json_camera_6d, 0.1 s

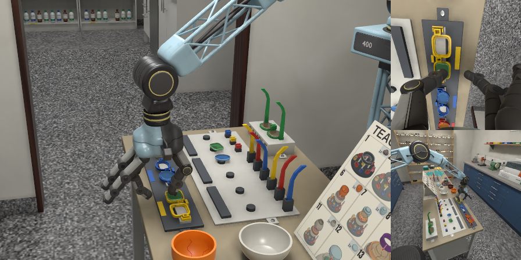R -84 140 1128, 1 91 42, -97 11 -22, 37, tips 0 -31 175, 30 123 158, 0 29 178, -30 123 158. Base. Camera 630, 3 -91 -41
{"arm": {"position": [-0.084, 0.140, 1.128], "rotation": [0.245, 0.403, -0.882, -0.970, 0.107, -0.220], "gripper": 0.037, "thumb": [0.000, -0.031, 0.175], "index": [0.030, 0.123, 0.158], "middle": [0.000, 0.029, 0.178], "ring": [-0.030, 0.123, 0.158]}, "base": [0.000, 0.000, 0.000]}

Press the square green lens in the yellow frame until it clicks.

{"arm": {"position": [-0.082, 0.132, 1.128], "rotation": [0.243, 0.404, -0.882, -0.970, 0.079, -0.231], "gripper": 0.039, "thumb": [0.000, -0.034, 0.179], "index": [0.030, 0.123, 0.158], "middle": [0.000, 0.029, 0.177], "ring": [-0.030, 0.123, 0.158]}, "base": [0.000, 0.000, 0.000]}
